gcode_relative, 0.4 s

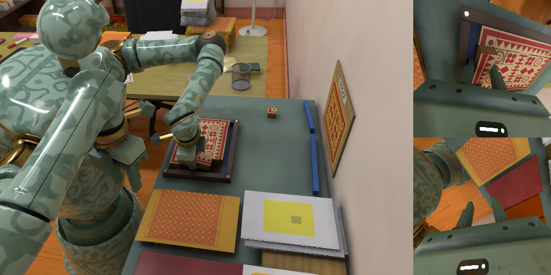R 337 -221 1041, 0 -1 -100, 94 -33 0, 39. L 403 36 841, 0 26 -97, -1 97 26, 36. Base. Camera 592 -574 1511, -17 72 -68, 98 17 -6

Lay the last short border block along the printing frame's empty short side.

T2 G91 G1 X0.3 Y-8.3 Z-0.4 A0.0 B0.0 C0.0 S34.7
